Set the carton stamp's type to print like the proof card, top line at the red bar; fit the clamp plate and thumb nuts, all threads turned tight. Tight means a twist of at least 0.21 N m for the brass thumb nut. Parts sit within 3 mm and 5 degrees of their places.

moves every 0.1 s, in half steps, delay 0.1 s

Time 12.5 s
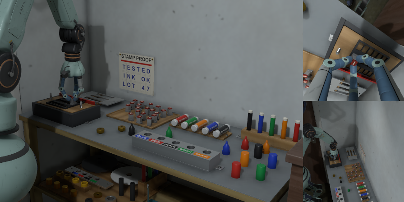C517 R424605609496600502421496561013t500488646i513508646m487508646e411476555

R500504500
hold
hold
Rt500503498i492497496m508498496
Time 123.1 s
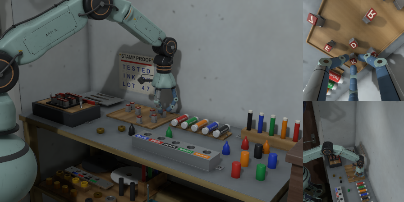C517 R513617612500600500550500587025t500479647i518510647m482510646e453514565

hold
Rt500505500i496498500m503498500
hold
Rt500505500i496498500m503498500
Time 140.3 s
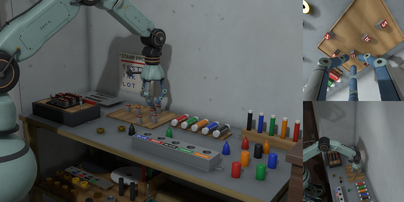C517 R502610612499600500538500592026t500479646i518511647m482510646e445502564

hold
hold
R500500500
hold
R500506500
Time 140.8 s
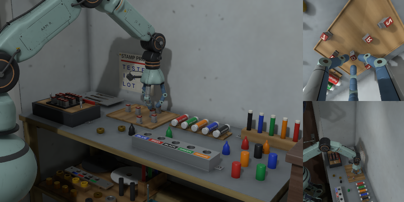C517 R502612612500600500539500592026t500479646i518511647m482510646e446504564

R500516500
R500522500
R500522500
R500516500
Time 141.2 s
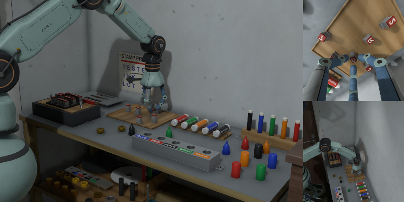C517 R502615612500600500539500592026t500479646i518511647m482510646e447505565

R500510500
hold
hold
Rt500504500i495497499m504498500
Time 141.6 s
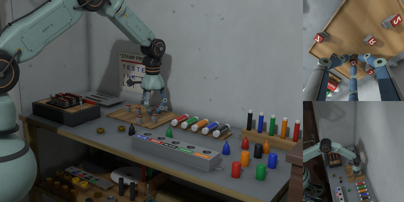C517 R502618612500600500539500592026t500479646i518511647m482510646e448507565

hold
Rt500504500i495497500m504498500
Rt500504500i496498500m504498500
Rt500499500i496498500m500499500
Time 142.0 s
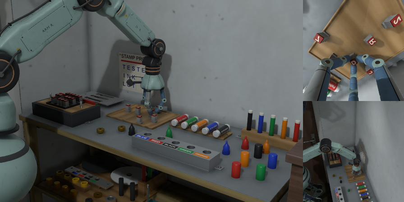C517 R502618612500600500539500592017t500483646i513508647m485509647e448507565

Rt500501500i499499499m502499499
Rt500505498i494496497m507496497
Rt500509496i491494494m512494494
Ri491495495m510494494
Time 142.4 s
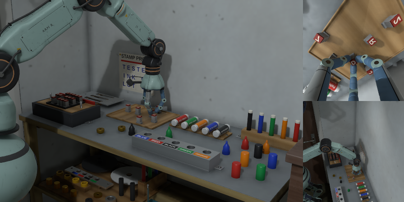C517 R502618612500600500539500592015t500484646i512507646m486508647e448507565

Rm509494495
Ri492496496
hold
hold
R489474503
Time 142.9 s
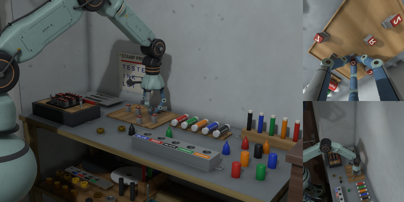C517 R502618612500600500539500592013t500484646i511507646m487508646e448507565

R473446507498498499500
R447418511498496499500
R426410514498494499500
R407424519498492499500m509493495
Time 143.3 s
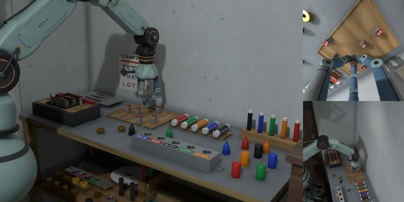C517 R494605614501600500537500593013t500484646i511507646m487508646e442499564

R393454523498492499500t500508496i491495495m510492494
R381480525498492499500t500509495i489494494m511491493
R368494526498490499500t500508496i491495495m510492494
R365500527497490501500t500507497i492496496m509493495
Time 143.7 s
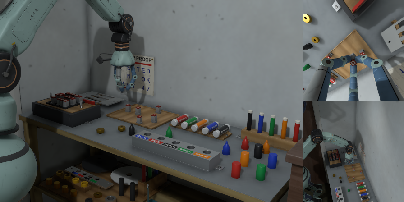C517 R470596619503600499531500595013t500484646i511506646m487508646e428487561

R360500528497490501500i493496496m508493495
R365500527498490499500t500508497i492496496m509492495
R367500528498490499500t500509496i491495495m511492494
R374500525497492501500t500508496i492496496m510493495
